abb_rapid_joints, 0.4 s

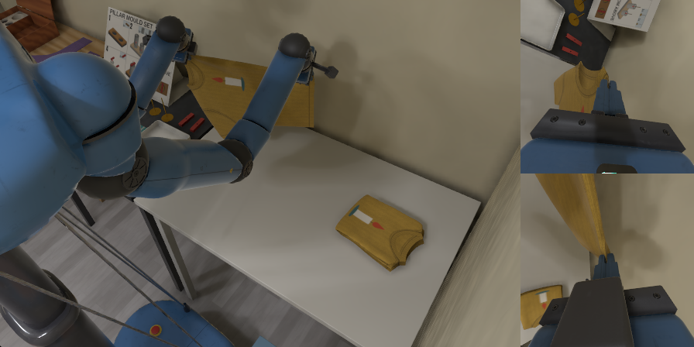R joints -8 40 76 8 -78 -100, 769 -85 378, 59 22 -78, 74 26 63, 3. L joints -3 23 104 -28 -96 -73, 640 288 379, 49 44 -75, 74 26 63, 4. Torso joints 836. Base. Camera -83 -667 1129, 48 45 -75, 63 -77 -6
T_ROB_R: MoveAbsJ [-8.2,40.0,76.0,8.0,-77.9,-100.3], vmax, fine, tool0;
T_ROB_R: g_MoveTo 3.4;
T_ROB_L: MoveAbsJ [-3.4,23.5,104.3,-28.3,-95.7,-73.3], vmax, fine, tool0;
T_ROB_L: g_MoveTo 3.6;
Set_torso [836.1];
Set_base [0.0,0.0,0.0];

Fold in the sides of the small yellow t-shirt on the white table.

T_ROB_R: MoveAbsJ [-8.2,41.3,69.5,9.6,-71.9,-102.9], vmax, fine, tool0;
T_ROB_R: g_MoveTo 0.6;
T_ROB_L: MoveAbsJ [-3.6,22.4,101.7,-29.6,-92.1,-69.6], vmax, fine, tool0;
T_ROB_L: g_MoveTo 0.0;
